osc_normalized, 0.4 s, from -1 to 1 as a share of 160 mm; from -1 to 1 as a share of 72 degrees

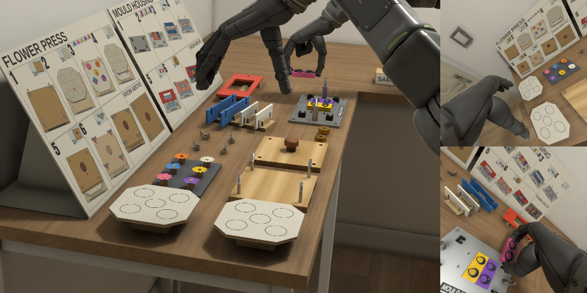R 492 -417 891, 0 0 -100, 100 0 0, 53, tips 15 12 124, 24 80 125, 6 80 125, -10 42 56, -22 42 51. L 499 306 1058, 0 0 -100, -100 0 0, 96, tips 15 12 123, 21 -106 124, 4 -106 125, -13 -107 122, -28 -104 102. Base. Camera 316 1259 1340, 21 -91 -37, -97 -23 3

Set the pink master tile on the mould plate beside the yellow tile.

[0.007, -0.019, -0.012, 0.003, 0.001, 0.000, 0.20, 0.000, 0.000, 0.000, 0.000, 0.000, 0.000, 0.000, 0.000, 0.000, 0.000, 0.000, 0.000, 0.000, 0.000, 0.000, 0.008, -0.022, 0.003, 0.002, 0.002, 0.000, -1.00, 0.000, 0.000, 0.000, 0.000, 0.000, 0.000, 0.000, 0.000, 0.000, 0.000, 0.000, 0.000, 0.000, 0.000, 0.000, -0.046, 0.100, -0.003]
